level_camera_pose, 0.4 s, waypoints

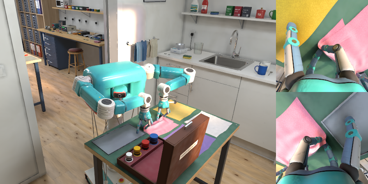R 66 828 1271, 5 100 -4, -75 7 66, 1, tips 0 -8 121, 76 0 122, 0 6 120, -76 0 122. L 208 826 1432, 5 100 -5, 75 -7 -66, 0, tips 0 7 121, 81 0 120, 0 -6 120, -76 0 122. Base. Camera 847, 1 41 91, 100 -2 0
R517707568505600496425507566001t500500500i500500500m500500500r500500500 L552706608505600495575493434000t500500500i500500500m500500500r500500500 B500500500

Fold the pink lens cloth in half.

Rt500505497m500495497 L552706608503600497575496434025t500516502i511500493m500483503r488500493
